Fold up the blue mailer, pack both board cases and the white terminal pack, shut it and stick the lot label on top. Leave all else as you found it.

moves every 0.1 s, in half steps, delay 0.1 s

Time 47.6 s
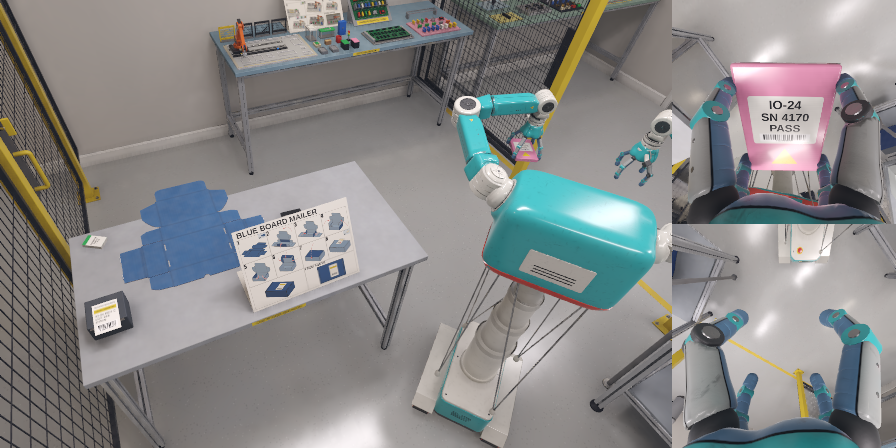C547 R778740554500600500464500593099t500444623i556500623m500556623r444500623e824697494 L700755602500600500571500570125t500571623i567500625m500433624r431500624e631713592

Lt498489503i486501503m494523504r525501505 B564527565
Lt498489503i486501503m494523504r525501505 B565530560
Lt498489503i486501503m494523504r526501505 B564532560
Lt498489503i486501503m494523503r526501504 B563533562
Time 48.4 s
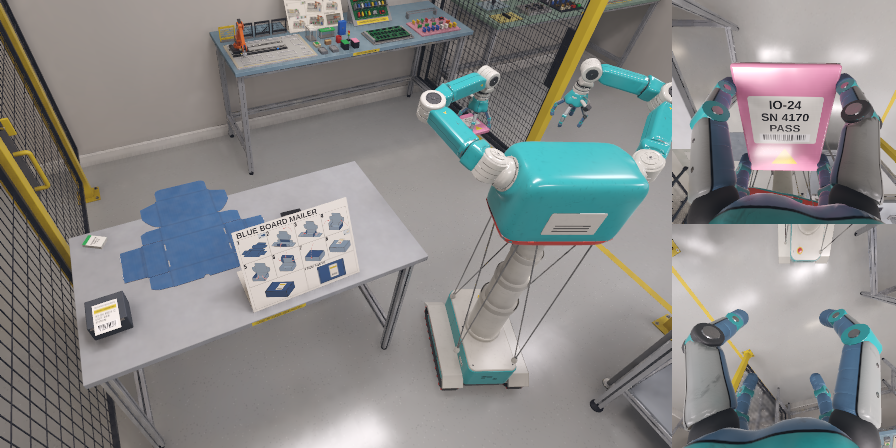C547 R747740636500600500424500565099t500444623i556500623m500556623r444500623e817697605 L657755641500600500530500596125t500571623i567500625m500433624r431500624e600713599

Lt498489503i486501503m494523504r525501505 B550542546
Lt498489503i486501503m494523504r525501505 B546544540
R500496496 Lt498489503i486501503m494523504r525501505 B542545534
Lt498489503i486501503m494523504r525501505 B538547529
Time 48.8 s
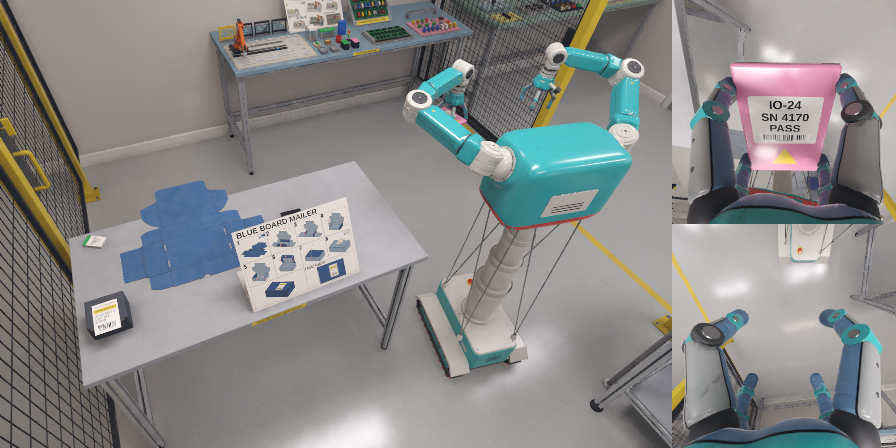C547 R725740664500600500413500549099t500444623i556500623m500556623r444500623e798697648 L635755651500600500510500599125t500571623i567500625m500433624r431500624e587713599

Lt498489503i486501503m494523503r526501504 B533548524
Lt498489503i486501503m494523503r526501504 B528549518
Lt498489503i486501503m494523503r525501504 B523551510
Lt498489503i486501503m494523504 B517552504
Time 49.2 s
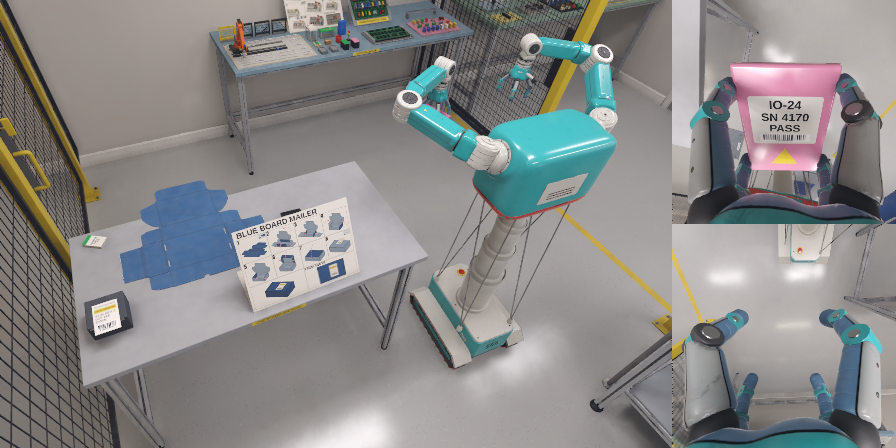C547 R706740681500600500407500537099t500444623i556500623m500556623r444500623e780697676 L619756656500600500497500600125t500571623i567500624m500433624r431500624e578713597

R504496495 Lt498489503i486501503m494523504r525501505 B511553497
L503494496t498489503i486501503m494523504r525501505 B506554490
Lt498489503i486501503m494523504r525501505
Lt498489503i486501503m494523504 B502555479
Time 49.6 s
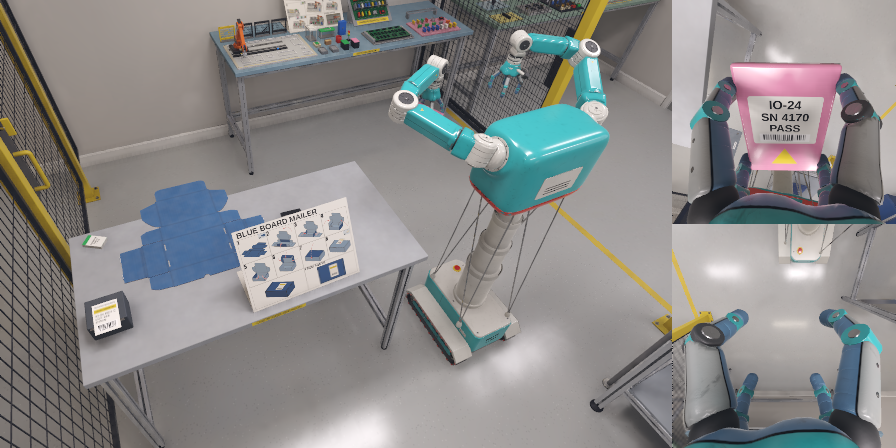C547 R700740686500600500406500533099t500444623i556500623m500556623r444500623e771697687 L613755658500600500492500600125t500571623i567500625m500433624r431500624e574713597

Lt498489503i486501503m494523504 B506553498
Lt498489503i486501503m494523503r525501504 B517552500
L488506507t498489503i486501503m494523503r525501504 B525551484
Lt498489503i486501503m494523503r525501504 B531550480
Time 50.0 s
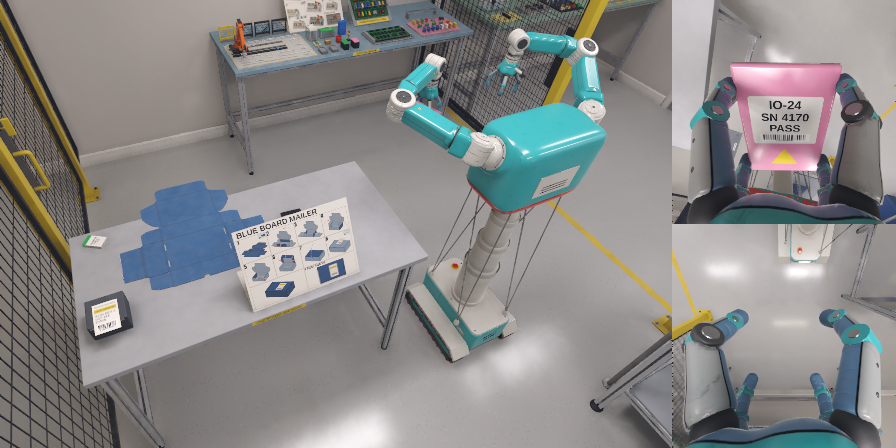C547 R696740689500600501405500533099t500444623i556500623m500556623r444500623e769697691 L609755661500600501492499600125t500571623i567500625m500433624r431500624e572713600

Lt498489503i486501503m494523504 B537550479
Lt498489503i486501503m494523504 B544549478
Lt498489503i486501503m494523504r525501505 B550548477
Lt498489503i486501503m494523504 B556547477
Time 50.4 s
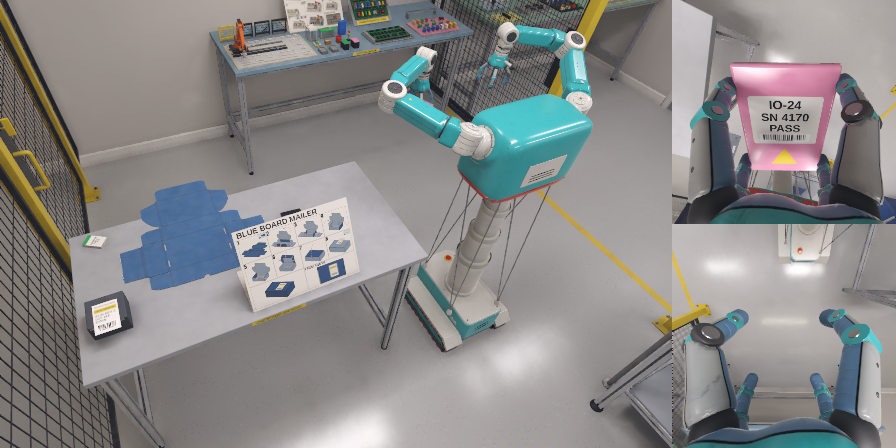C547 R689740705500600501405500532099t500444623i556500623m500556623r444500623e762697705 L602755676500600501492499600125t500571623i567500624m500433624r431500624e565713614

Lt498489503i486501503m494523504 B561546477
L502496499t498489503i486501503m494523504 B565545477
Lt498489503i486501503m494523504 B568543477
Lt498489503i486501503m494523504 B570542477
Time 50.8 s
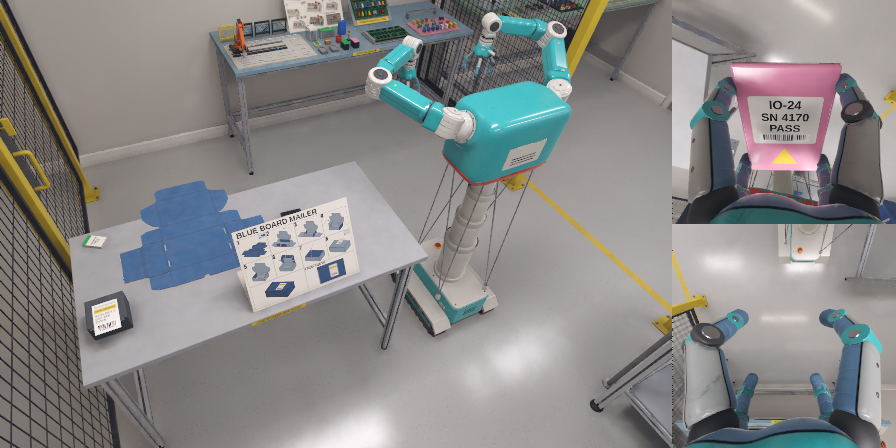C547 R677740730500600500405500532099t500444623i556500623m500556623r444500623e750697729 L591755701500600500492500600125t500571623i567500625m500433624r431500624e554713637

Lt498489502m494523503 B573541477
R502498499 Lt498489503m494523503 B574540477
Lt498489503m494523503 B573538477
Lt498489503m494523503 B573537477
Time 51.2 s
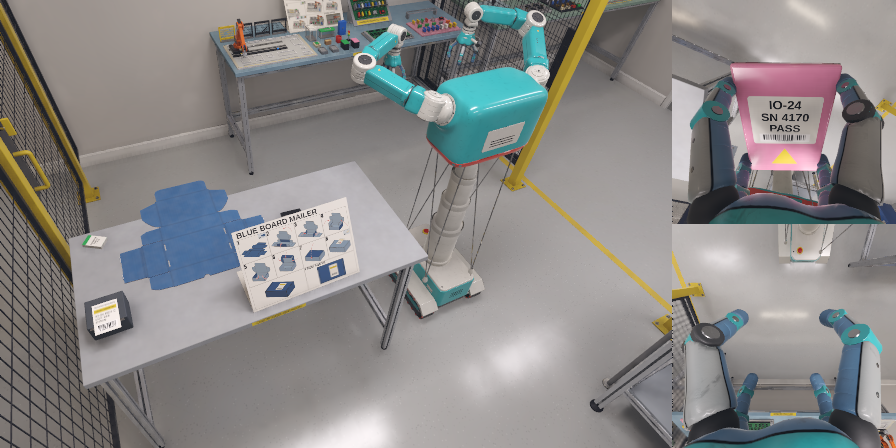C547 R663740758500600500405500532099t500444623i556500623m500556623r444500623e737697756 L577755729500600500492500600125t500571623i567500625m500433624r431500624e540713665

Lt498489503m494523503 B571536477
Lt498489503m494523503 B568535477
Lt498489503m494523503 B564534477
R503496496 Lt498489503m494523503 B560533477
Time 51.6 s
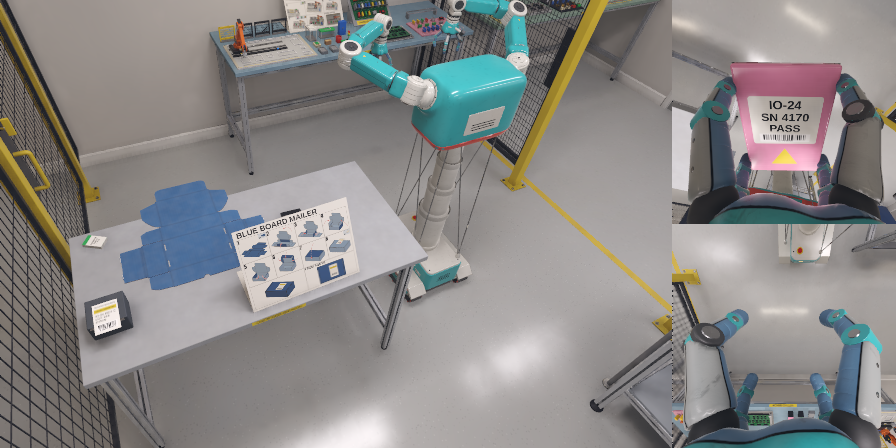C547 R650740785500600500405500532099t500444623i556500623m500556623r444500623e724697783 L564755756500600500492500600125t500571623i567500625m500433624r431500624e527713692

Lt498489503m494523503 B556532476
Lt498489503m494523503 B551531476
Lt498489503m494523503 B545530476
Lt498489503m494523503 B538530476
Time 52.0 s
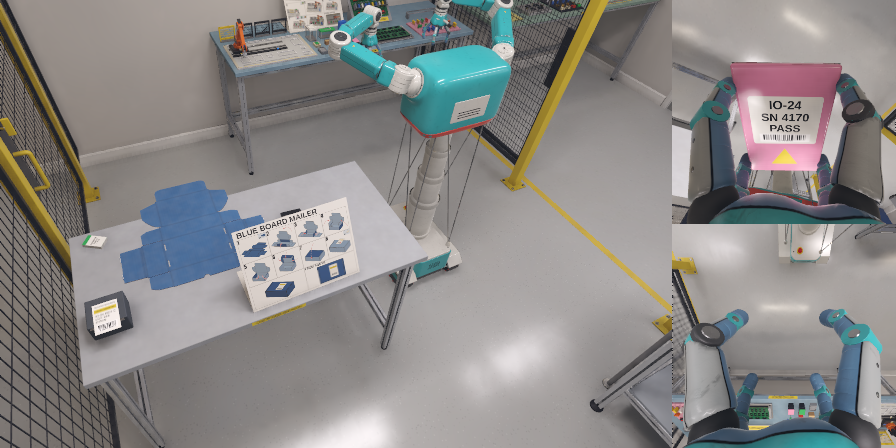C547 R640740805500600500405500532099t500444623i556500623m500556623r444500623e713697805 L554755777500600500492500600125t500571623i567500625m500433624r431500624e517713713

Lt498489503m494523503 B531529476
Lt498489503m494523503 B524529476
Lt498489503m494523503 B517529476
L503496496t498489503m494523503 B510529476
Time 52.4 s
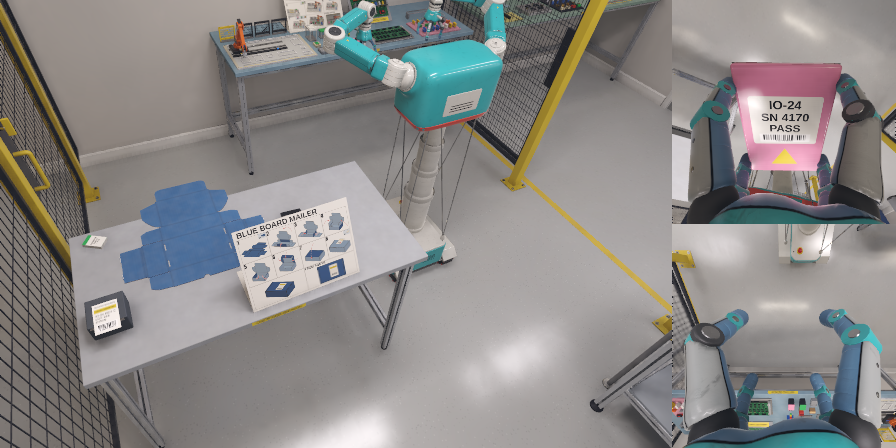C547 R635740816500600500405500532099t500444623i556500623m500556623r444500623e707697817 L548755788500600500492500600125t500571623i567500625m500433624r431500624e510713726

Lt498489503i487501502m494523503 B505529478
Lt498489503m494523503 B504528486
Lt498489503m494523503 B507527503
Lt498489503m493523503 B513527510
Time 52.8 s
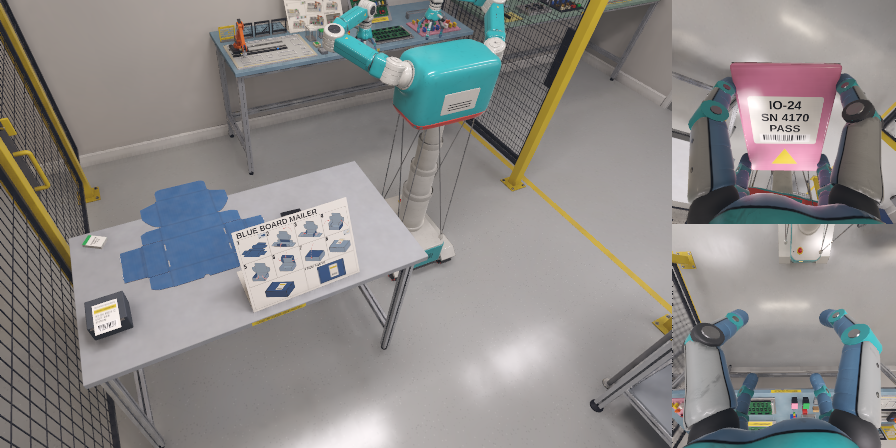C547 R635740818500600500406500533099t500444623i556500623m500556623r444500623e708697819 L549755791500600500493500600125t500571623i566500624m500433624r431500624e509713731

L494500501t498489503m493523503 B518528509
Lt498489503m493523503 B523528513
Lt498489503m493523503 B528529518
Lt498489503m493523503 B533530523
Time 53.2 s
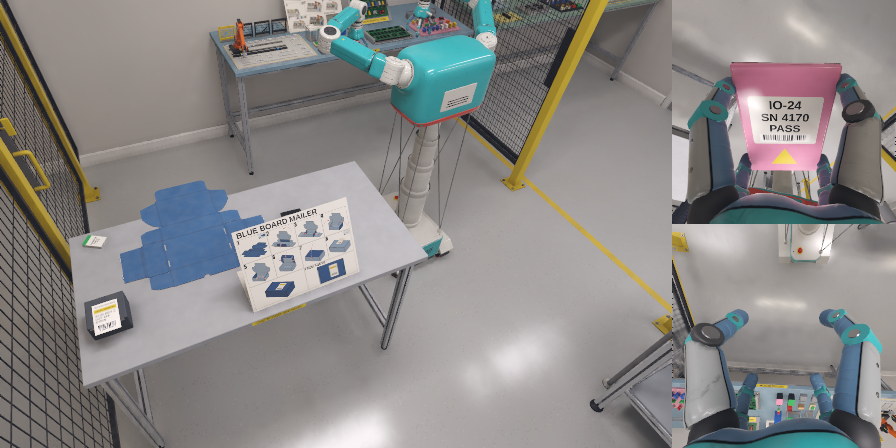C547 R621740826500600500403500524099t500444623i556500623m500556623r444500623e694697832 L537755790500600500483500599125t500571623i566500624m500433624r431500624e505713726

R496498500 Lt498489503m493523503 B537531529
Lt498489503m493523503 B541532535
Lt498489503m493523503 B546533540
R501498497 L501496497t498489503m493523503 B551535544
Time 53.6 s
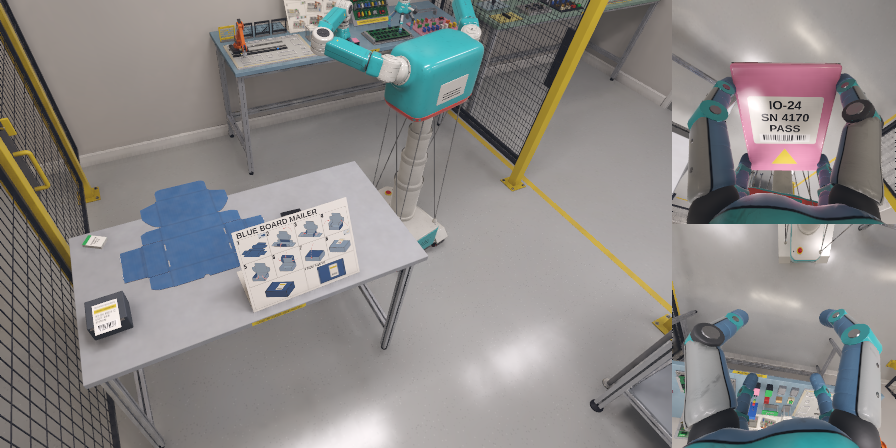C547 R596740836500600500400500509099t500444623i556500623m500556623r444500623e669697853 L519755788500600500468500595125t500571623i566500624m500433624r431500624e497713721

Lt498489503m493523503 B554536548
Lt498489503m493523503 B557537553
L501498497t498489503m493523503 B561539555
Lt498489503m493523503 B564540557
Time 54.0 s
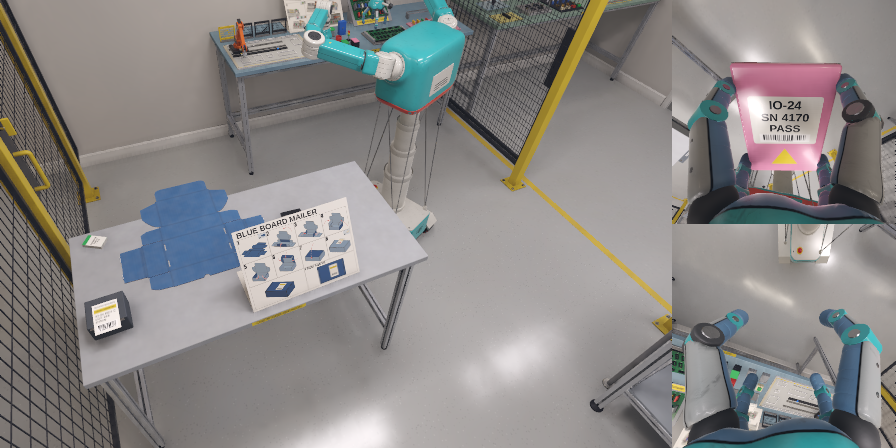C547 R565740844500600500400500491099t500444623i556500623m500556623r444500623e629697875 L498755783500600500452500588125t500571623i566500624m500433624r431500624e487713712

Lt498489503m493523503 B566542560
Lt498489503i487500503m493523503 B567543564
R499498498 Lt498489503m493523503 B567545564
L501496497t498489503m493523503 B568547562
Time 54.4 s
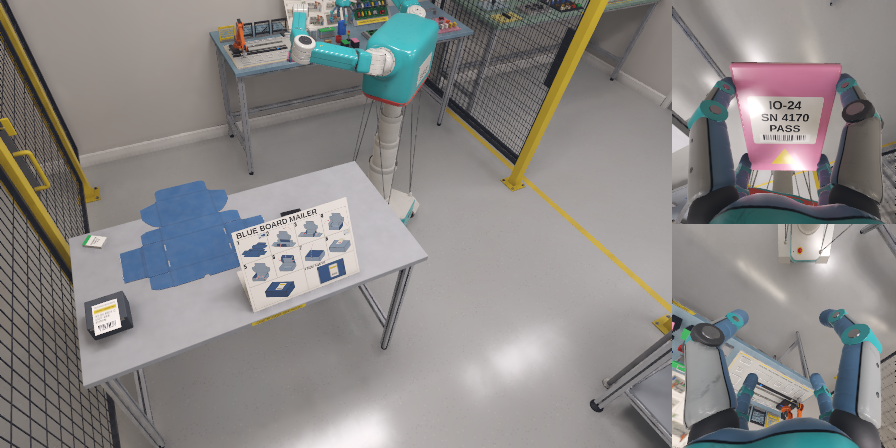C547 R516740846500600500407500464099t500444623i556500623m500556623r444500623e577697892 L468755769500600500430500571125t500571623i567500624m500433624r431500624e478713699

Lt498489503m493523503 B568549561
R499498498 Lt498489503m493523503 B567551562
Lt498489503m493523503r524500504 B566552562
Lt498489503m493523503 B564554560
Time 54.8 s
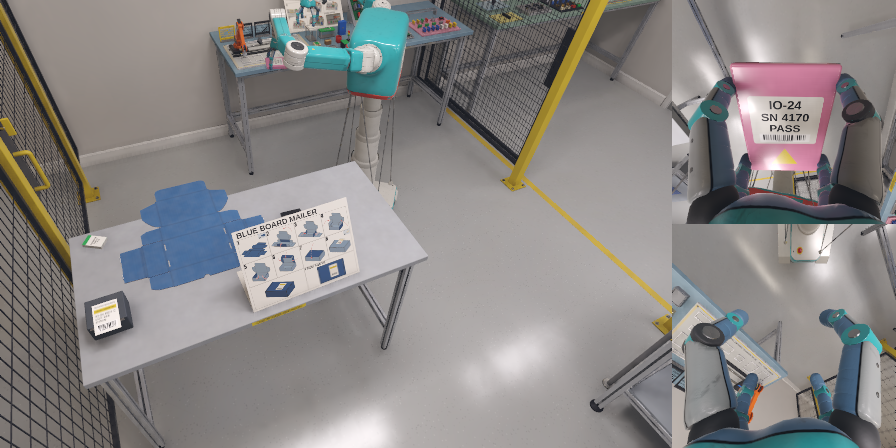C547 R476740839500600500416500445099t500444623i556500623m500556623r444500623e519697896 L446755753500600500416500555125t500571623i567500624m500433624r431500624e470713685

Lt498489503m493523503 B562556557
Lt498489503m493523503 B560558554
Lt498489503m493524503 B558559552
Lt498489503m493524503 B555561548
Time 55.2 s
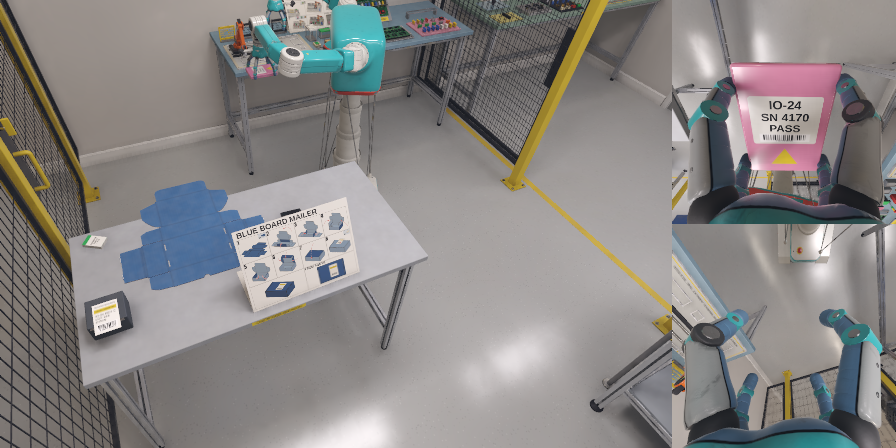C547 R432740818500600500434500425099t500444623i556500623m500556623r444500623e464697887 L425755728500600500405500531125t500571623i567500624m500433624r431500624e466713670

Lt498489503m493523503 B552562544
Lt498489503m493523503 B548564539
Lt498489503m493523503 B543565534
Lt498489503m493524503 B539567529
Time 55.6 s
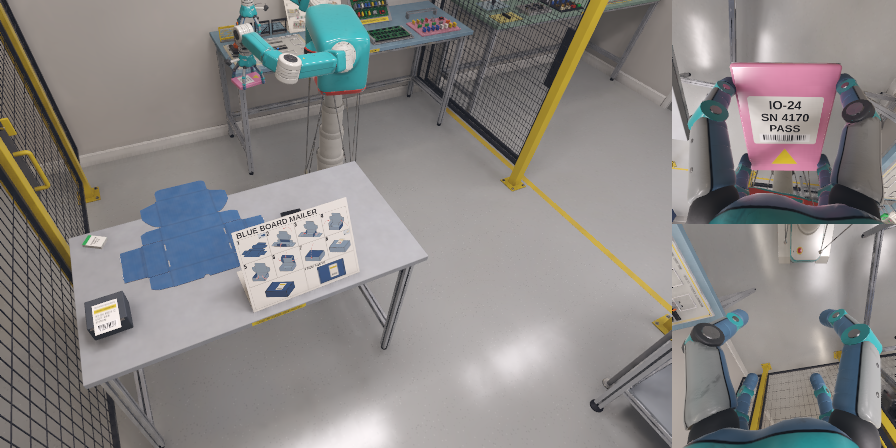C547 R402740796500600500449500414099t500444623i556500623m500556623r444500623e419697869 L413755706500600500401500512125t500571623i567500624m500433624r431500624e465713658

Lt498489503m493524503 B535568524
Lt498489503m493524503 B530570519
Lt498489503m493524503 B525571513
L503496501t498489503m493524503 B520572506
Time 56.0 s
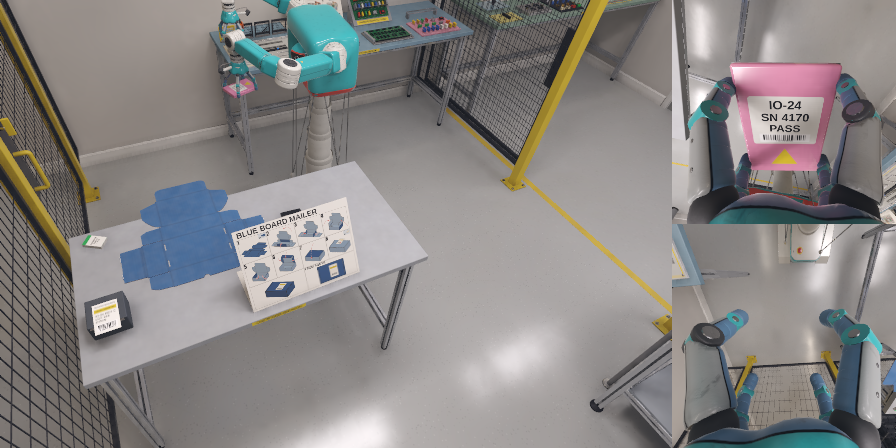C547 R385740778500600500461500408099t500444623i556500623m500556623r444500623e390697852 L408755690500600500400500498125t500571623i567500624m500433624r431500624e466713648

R506496503 Lt498489503m493524503 B515573500
Lt498489503m493524503 B509574493
Lt498489503m493524503 B504575487
Lt498489503m493524503
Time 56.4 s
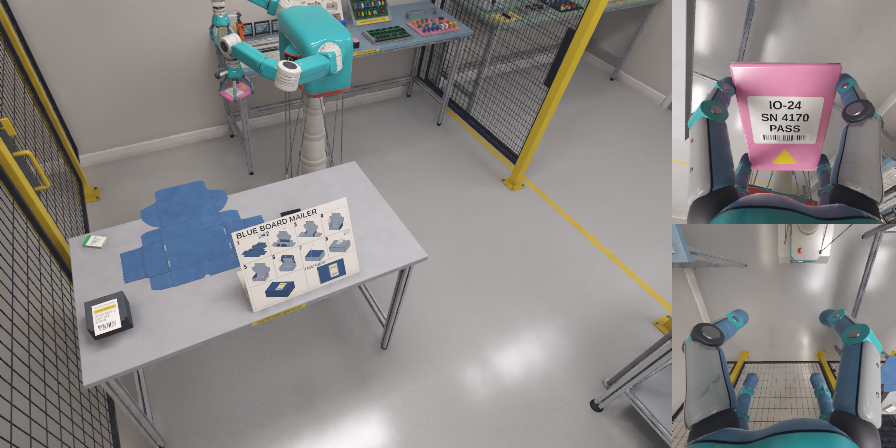C547 R377740769500600500467500406099t500444623i556500623m500556623r444500623e377697842 L405756682500600500400500493125t500571623i567500624m500433624r431500624e466713644

R505496504 Lt498489503m493524503
L500496509t498489503m493524503
R503498501 Lt498489503m493524504
Lt498489503m493524504
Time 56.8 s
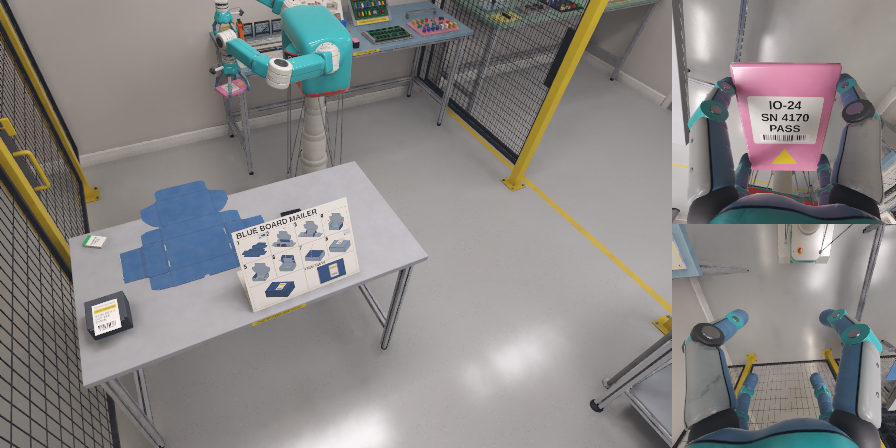C547 R379740777500600499460499408099t500444623i556500623m500556623r444500623e383697849 L401755689500600500400500500125t500571623i567500624m500433624r431500624e457713645

Lt498489503m493524503
Lt498489503m493524503
Lt498489503m493524503
Lt498489503m493524503
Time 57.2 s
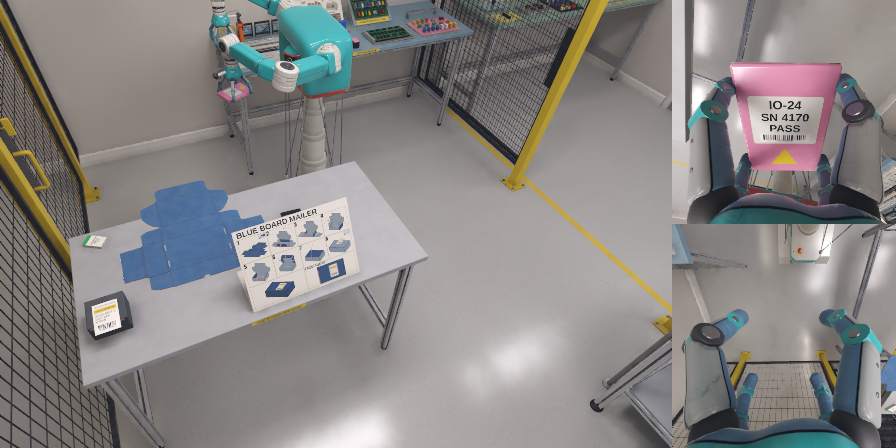C547 R377741773500600500462500407099t500444623i556500623m500556623r444500623e377697842 L401756685500600501400500498125t500571623i567500624m500433624r431500624e464713643

Lt498489503m493524503
R503496494 L502500495t498489503m493524503 B503500501
Lt498489503m493524503 B511500491
Lt498489503m493524503 B519500492
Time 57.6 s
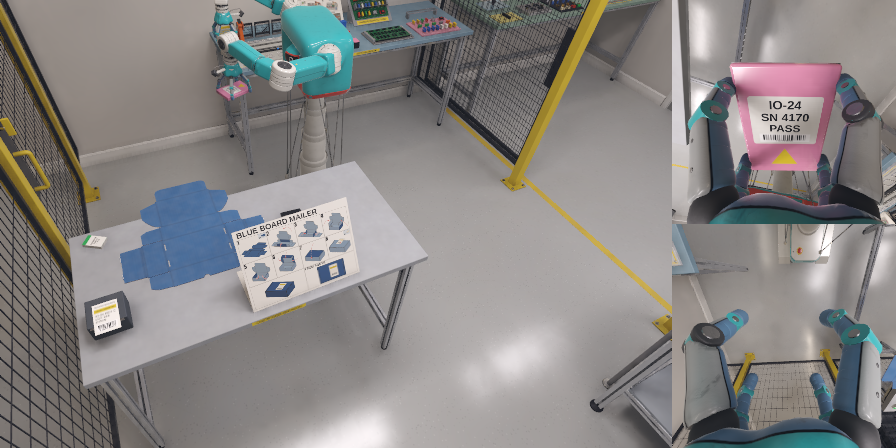C547 R379739776499600500459500409099t500444623i556500623m500556623r444500623e381697846 L399755687499600501400499501125t500571623i567500624m500433624r431500624e459713644

Lt498489503m493524503 B529501511
R507494487 Lt498489503m493524503 B540502489
Lt498489503m493524503 B549501490
Lt498489503m493524503 B556501495
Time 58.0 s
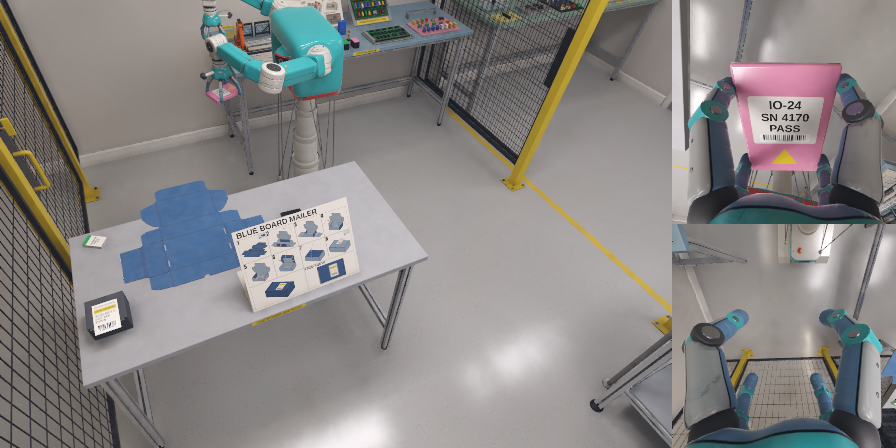C547 R365740766499600500463500407099t500444623i556500623m500556623r444500623e367697840 L389755679499600500400499496125t500571623i567500624m500433624r431500624e449713639

Lt498489503m493524503 B562501499
Lt498489503m493524503 B565501501
Lt498489503m493524503 B565501502
Lt498489503m493524503 B564501502
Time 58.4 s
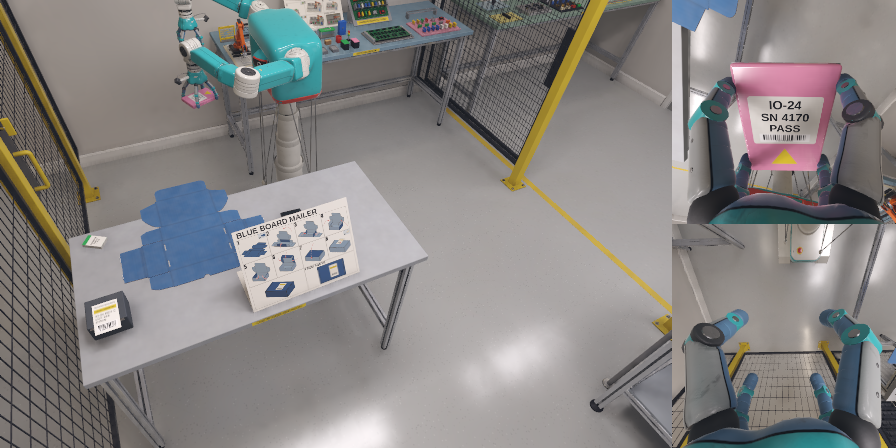C547 R339740753500600500466500406099t500444623i556500623m500556623r444500623e342697827 L365756666500600500400500494125t500571623i567500624m500433624r431500624e428713628

Lt498489503m493524503 B560501500
Lt498489503m493524503 B552501499
Lt498489503m493524503 B544501498
Lt498489503m493524503 B534501495
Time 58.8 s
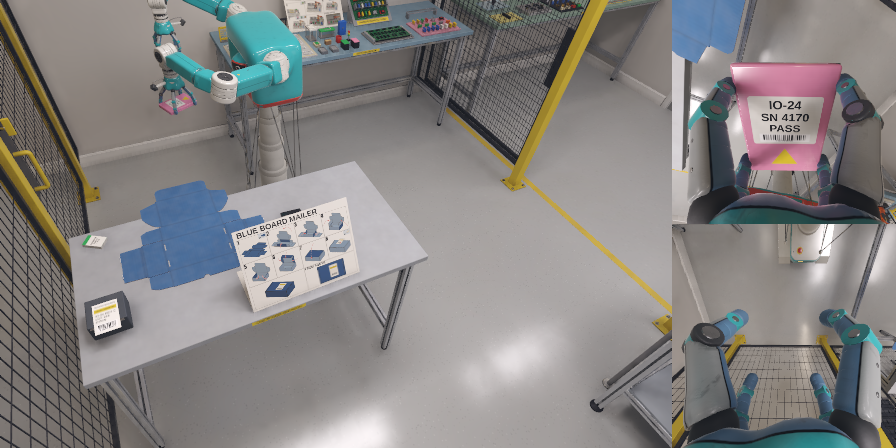C547 R317740740500600500469500405099t500444623i556500623m500556623r444500623e317697814 L346756654500600500400500491125t500571623i567500624m500433624r431500624e409713617

Lt498489503m493524503 B523501492
Lt498489503m493524503 B511501491
Lt498489503m493524503 B508501492
Lt498489503m493524503 B516501497
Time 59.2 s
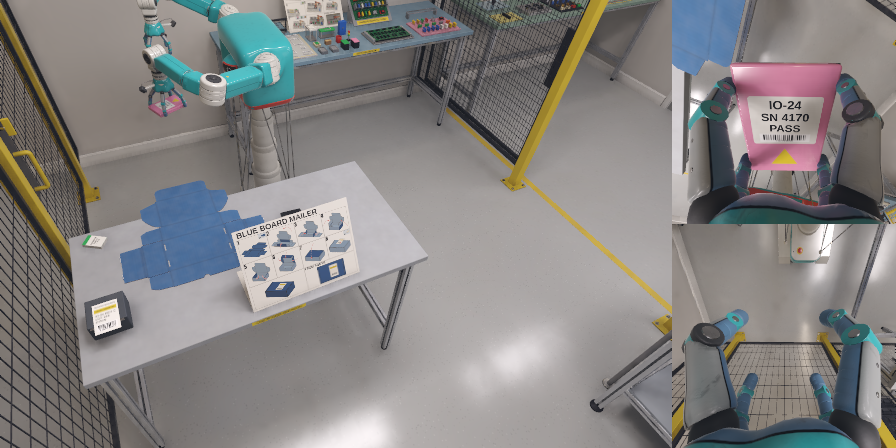C547 R310740737500600500468500405099t500444623i556500623m500556623r444500623e308697809 L338756651500600500400500492125t500571623i567500624m500433624r431500624e400713613

Lt498489503m493524503 B527501498
Lt498489503m493524503 B538500495
L491502496t498489503m493524503 B548499493
Lt498489503m493524503 B556499493
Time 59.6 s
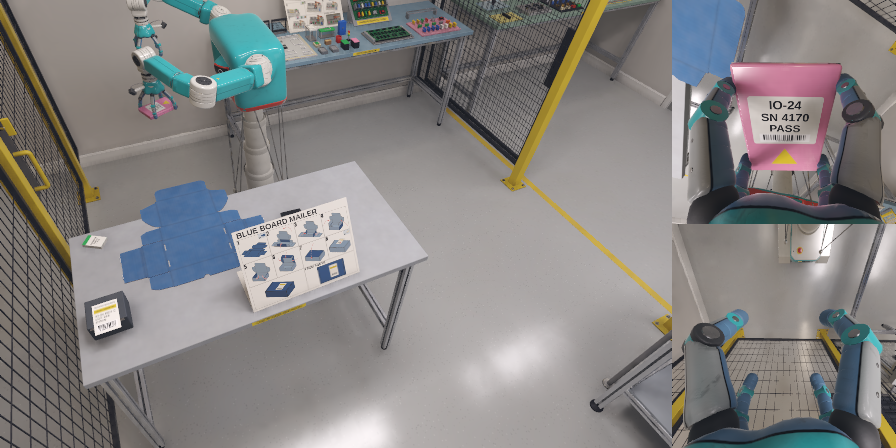C547 R298740730500600500469500405099t500444623i556500623m500556623r444500623e297697803 L327756644500600500400500491125t500571623i567500624m500433624r431500624e391713607

Lt498489503m493524503 B562499494
Lt498489503m493524503 B565498494
Lt498489503m493524503 B565498494
Lt498489503m493524503 B562498495
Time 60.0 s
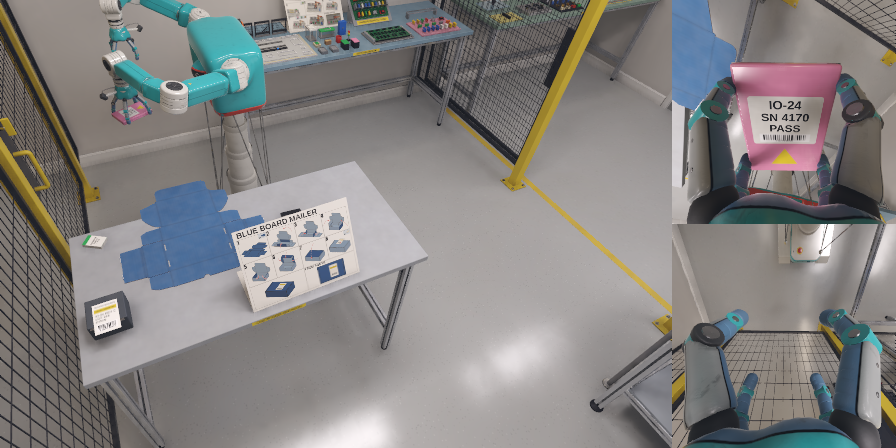C547 R274740718500600500468500405099t500444623i556500623m500556623r444500623e275697791 L303755632500600500400500491125t500571623i567500624m500433624r431500624e368713596

Lt498489503m493524503 B556498497
Lt498489503m493524503 B549498498
Lt498489503m493524503 B539498500
Lt498489503m493524503 B528498501
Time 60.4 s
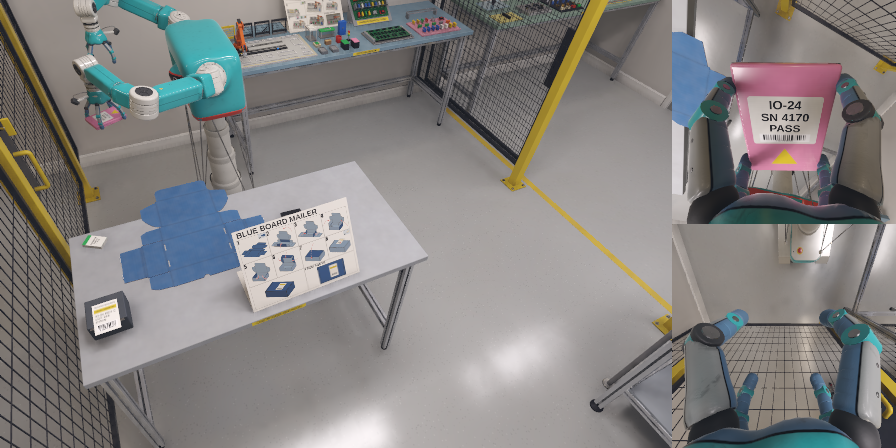C547 R254740709500600500468500405099t500444623i556500623m500556623r444500623e254697782 L282755623500600500400500492125t500571623i567500624m500433624r431500624e345713585

Lt498489503m493524503r523500504 B515497502
Lt498489503m493524503 B505497505
Lt498489503m493524503 B501497510
Lt498489503m493524503 B502497517
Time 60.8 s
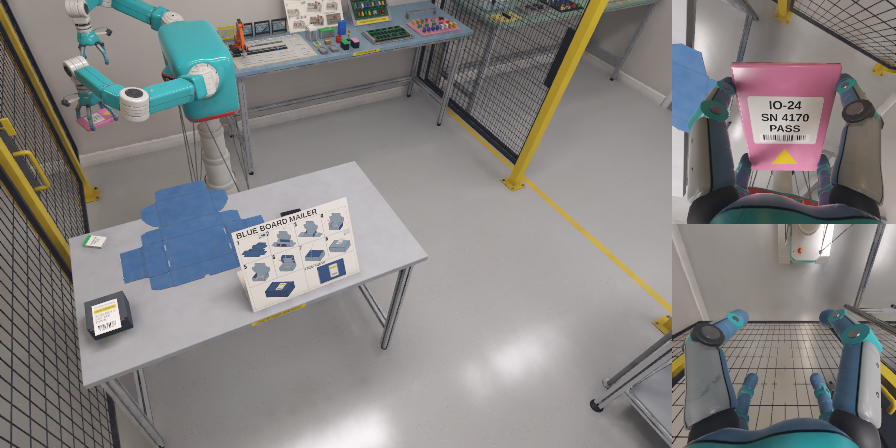C547 R249740707500600500468500405099t500444623i556500623m500556623r444500623e247697779 L278755621500600500400500492125t500571623i567500624m500433624r431500624e338713582

Lt498489503m493524503 B503498525
L501498497t498489503m493524503 B503498532
Lt498489503m493524503 B504500537
Lt498489503m493524503 B506501542
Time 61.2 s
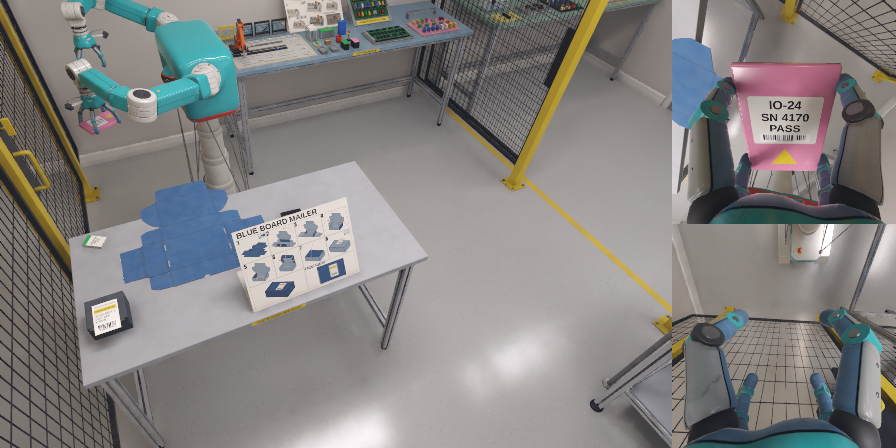C547 R248740699500600500475500403099t500444623i556500623m500556623r444500623e242697772 L283755615500600500401500484125t500571623i567500624m500433624r431500624e345713581

R502498499 Lt498489503m493524503 B507503547
L499500498t498489503m493524503 B508504553
Lt498489503m493524503 B509506559
Lt498489503m493524503 B511508561
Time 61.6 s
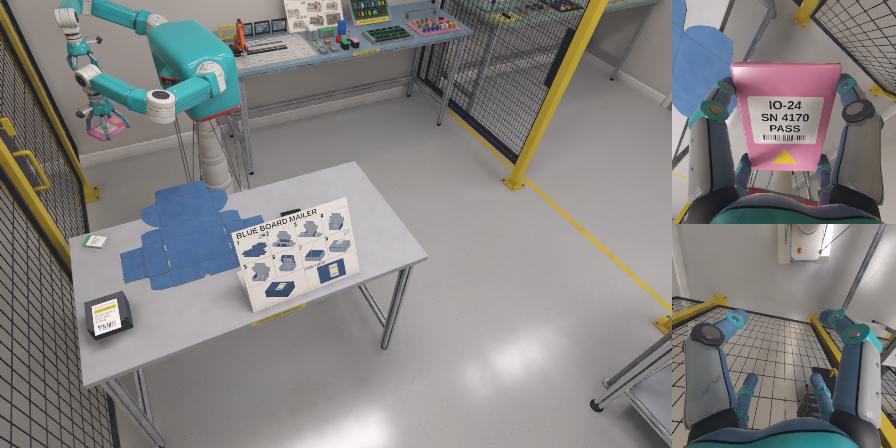C547 R248740681500600500490500400099t500444623i556500623m500556623r444500623e231697754 L296755604500600500405500469125t500571623i567500624m500433624r431500624e361713580

Lt498489503m493524503 B511510560
Lt498489503m493524503 B512513559
Lt498489503m493524503 B513515562
R502496499 L504496500t498489503m493524503 B514518562
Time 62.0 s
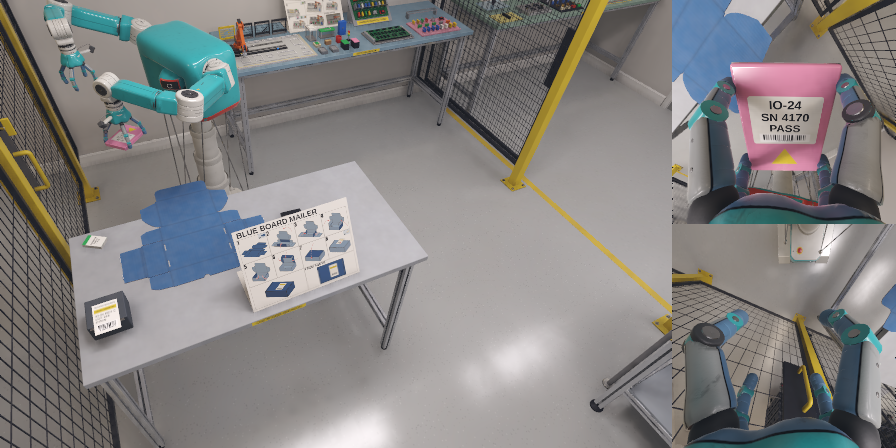C547 R251740660500600500510500400099t500444623i556500623m500556623r444500623e220697725 L313755594500600500413500451125t500571623i567500624m500433624r431500624e384713584

Lt498489503m493524503 B515521561
Lt498489503m493524503 B516523562
R501498502 Lt498489503m493524503 B517525562
Lt498489503m493524503 B517528563
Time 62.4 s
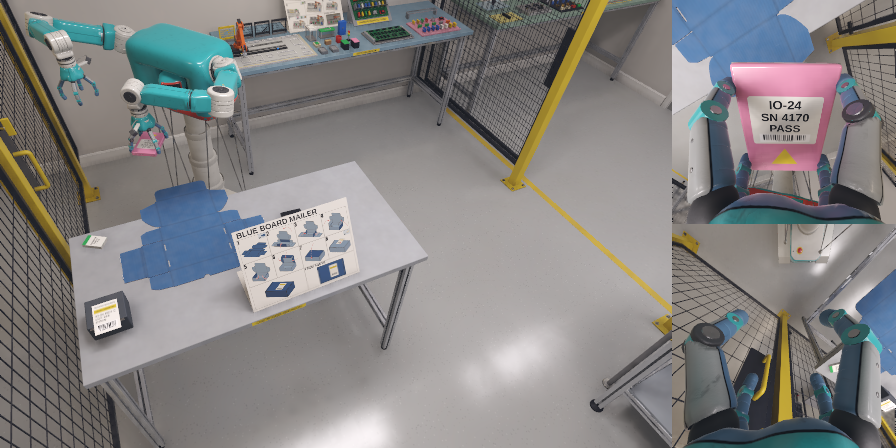C547 R263740631500600500537500407099t500444623i556500623m500556623r444500623e215697689 L341755584500600500429500429125t500571623i567500624m500433624r431500624e409713592

Lt498489503m493524503 B517531563
R503498501 Lt498490503m493524503 B516533562
Lt498490503m493524503 B515536561
Lt498489503m493524503 B515539559
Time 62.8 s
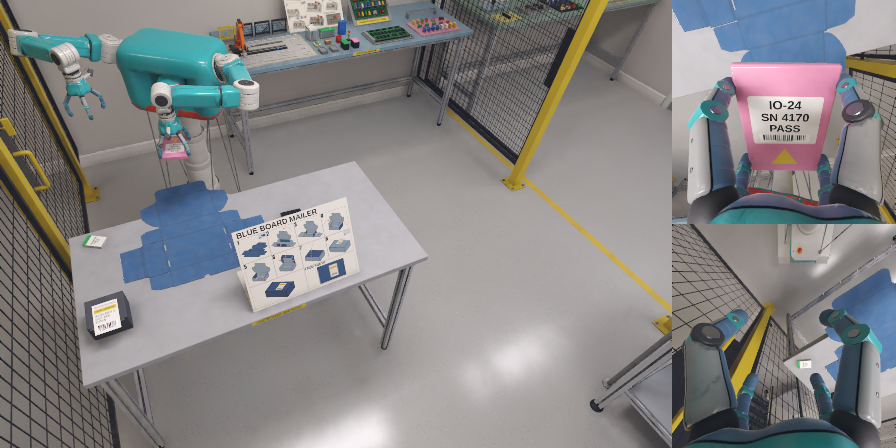C547 R279740607500600500558500419099t500444623i556500623m500556623r444500623e219697651 L366755581500600500449500414125t500571623i567500624m500433624r431500624e430713606

Lt498489503m493524503 B515542556
Lt498489503m493524503 B514544553
Lt498489503m493524503 B512546549
L501496502t498489503m493524503 B511549545
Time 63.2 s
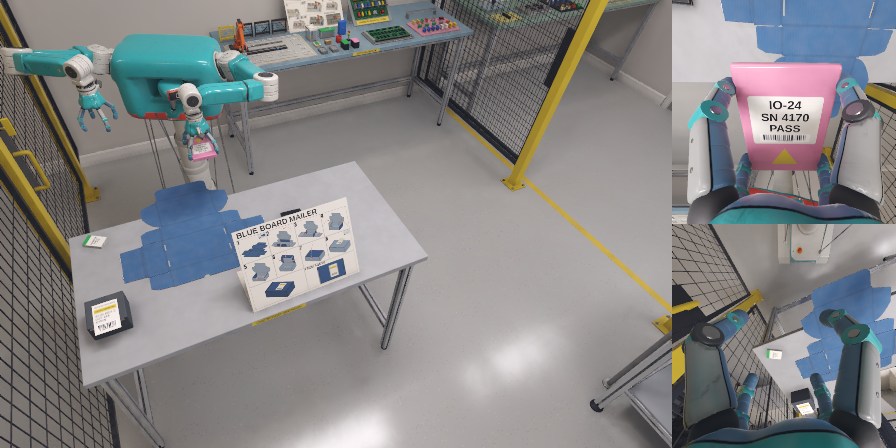C547 R299740588500600500575500434099t500444623i556500623m500556623r444500623e230697618 L389755582500600500470500405125t500571623i567500624m500433624r431500624e446713622

Lt498489503m493524503 B510551538
Lt498489503m493524503 B509553533
Lt498489503m493524503 B508555529
Lt498489503m493524503 B506557523
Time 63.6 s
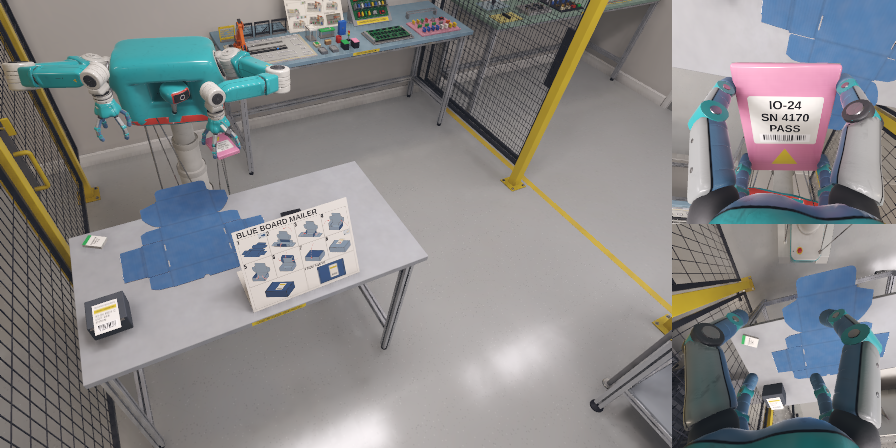C547 R316740577500600500586500448099t500444623i556500623m500556623r444500623e244697593 L407755587500600500487500401125t500571623i567500624m500433624r431500624e456713636

Lt498489503m493524503 B504559516
L498496501t498489503m493524503 B503560509
Lt498489503m493524503 B502562503
Lt498489503m493524503 B500563497
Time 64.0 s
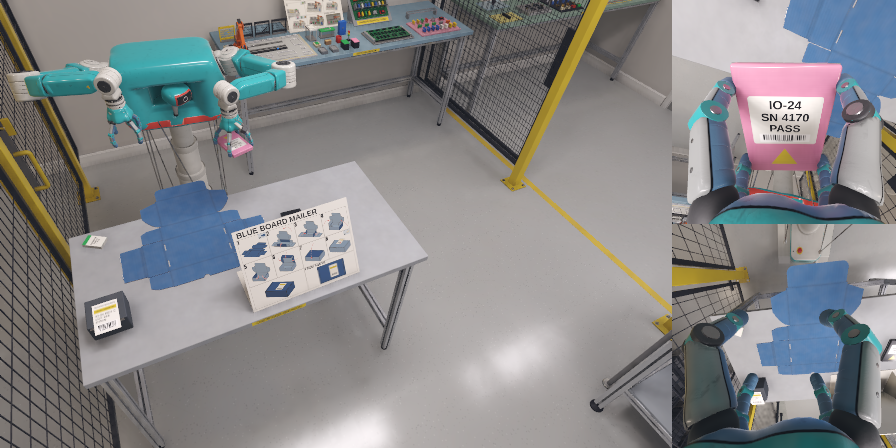C547 R328740571500600500591500458099t500444623i556500623m500556623r444500623e256697578 L417755590500600500497500400125t500571623i567500624m500433624r431500624e461713646

Lt498489503m493524503 B498564489
R496496505 Lt498489503m493524503
L495496503t498489503m493524503
Lt498489503m493524503
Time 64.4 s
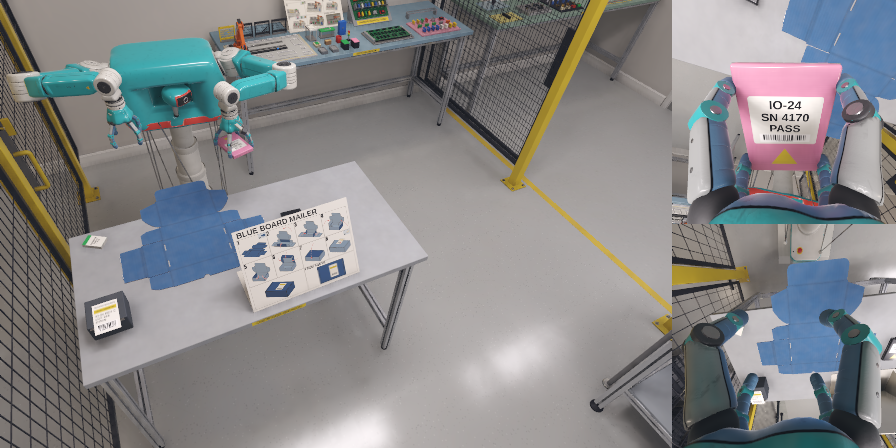C547 R326740570500600500589500455099t500444623i556500623m500556623r444500623e256697577 L415755587500600500495500400125t500571623i567500624m500433624r431500624e462713644

Lt498489503m493524503
L506498503t498489503m493524503
Lt498489503m493524503
L497496502t498489503m493524503
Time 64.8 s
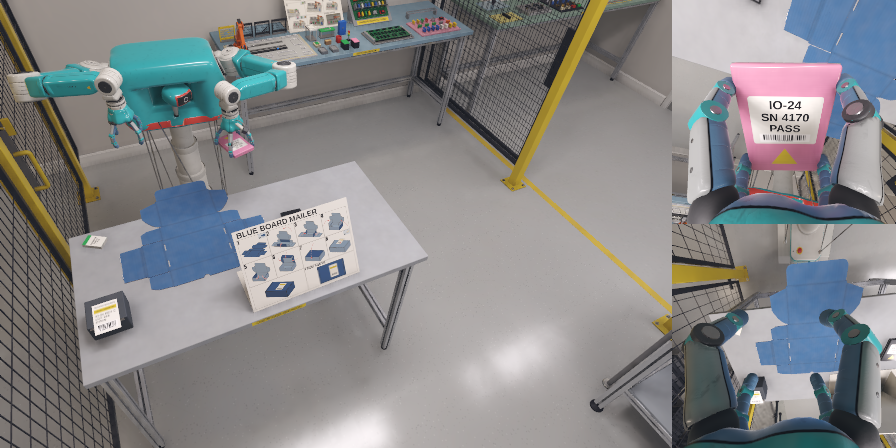C547 R329740570500600500591500458099t500444623i556500623m500556623r444500623e256697576 L418756589500600500498500400125t500571623i567500624m500433624r431500624e462713645

Lt498489503m493524503
L498496501t498489503m493524503
Lt498489503m493524503
L499496503t498489503m493524503 B500500504
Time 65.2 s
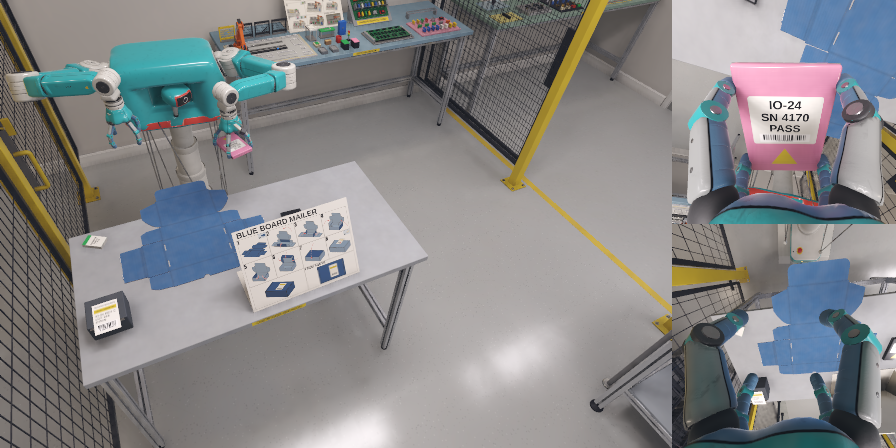C547 R326740570500600500590500456099t500444623i556500623m500556623r444500623e255697577 L415755587500600500495500400125t500571623i567500624m500433624r431500624e461713643

Lt498489503m493524503 B499499512
Lt498489503m493524503 B494500525
L502498503t498489503m493524503 B490500537
R500492512 Lt498489503m493524503 B489501544
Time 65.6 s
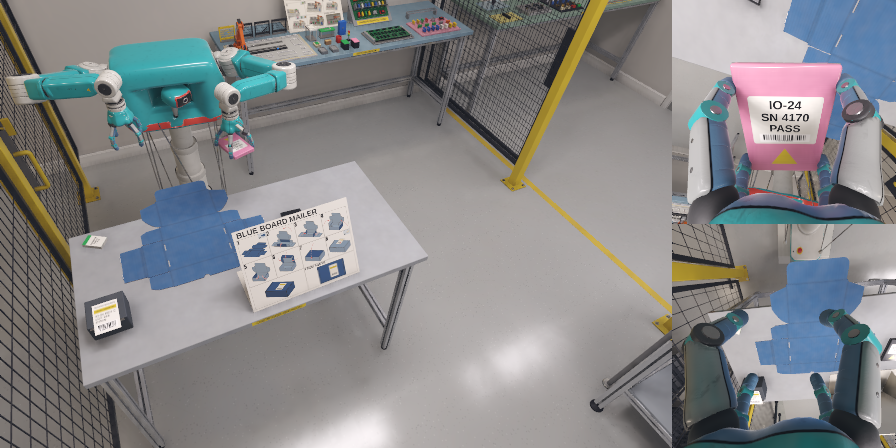C547 R330741569500600500591500459099t500444623i556500623m500556623r444500623e257697575 L418756589500600500499500400125t500571623i567500624m500433624r431500624e462713645

L498494508t498489503m493524503 B487503552
Lt498489503m493524503 B486504564
R502500499 Lt498489503m493524503 B486505576
R504498503 L504496503t498489503m493524503 B486506584
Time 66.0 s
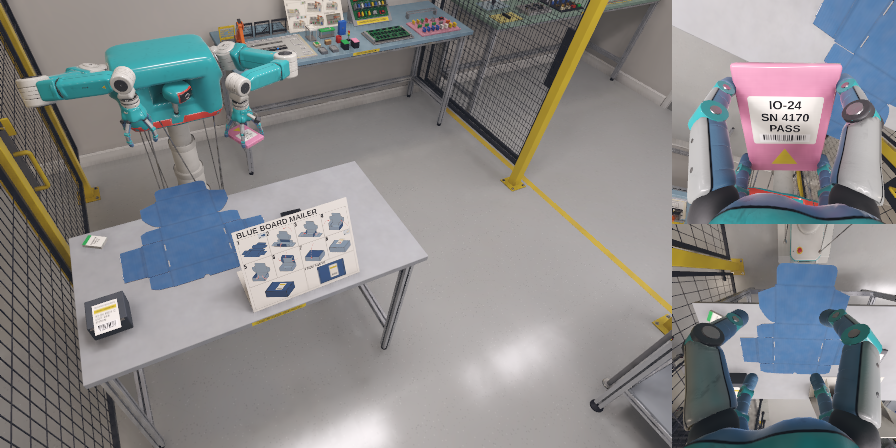C547 R341740574500600500596500472099t500444623i556500623m500556623r444500623e267697570 L426755607500600500512500401125t500571623i567500624m500433624r431500624e462713665

L500496504t498489503m493524503 B485508589
Lt498489503m493524503 B484511593
R500498500 Lt498489503m493524503 B484513598
Lt498489503m493524503 B485515604
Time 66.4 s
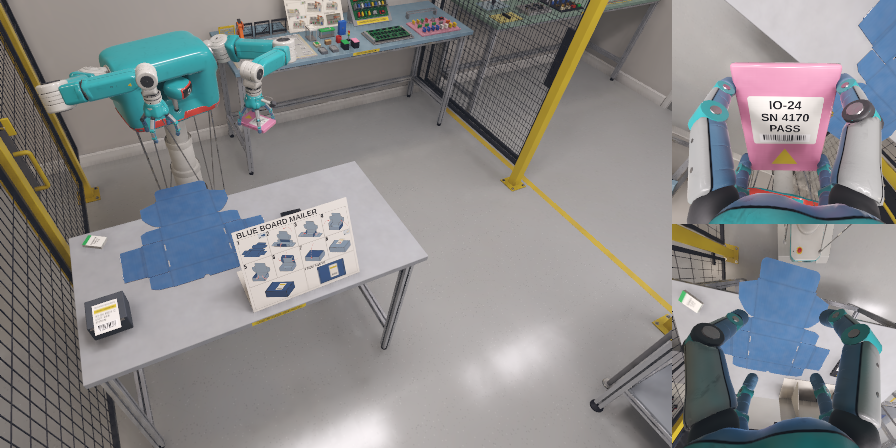C547 R357740583500600500600500491099t500444623i556500623m500556623r444500623e285697564 L434755631500600500531500405125t500571623i567500624m500433624r431500624e458713695

Lt498489503m493524503 B486517604
L501498502t498489503m493524503 B488519602
L498496501t498489503m493524503 B490521596
Lt498489503m493524503 B492524588
